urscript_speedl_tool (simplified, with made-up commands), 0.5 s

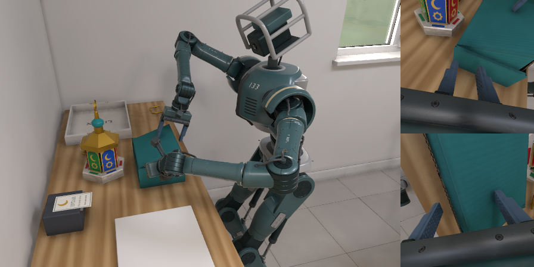R -126 637 1222, -32 94 -10, -91 -34 -25, 88. L -158 629 965, -43 54 72, 87 3 49, 30. Base. Camera 754, 0 45 89, 100 0 0

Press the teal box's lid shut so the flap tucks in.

right: speedl(in_tool([0.001, -0.035, 0.064, 0.01, -0.01, 0.00]), a=5)
right: rq_move(52)
left: speedl(in_tool([-0.011, -0.120, 0.006, 0.34, -0.47, 0.36]), a=5)
left: rq_move(185)
set_base([0.000, 0.000, 0.000])
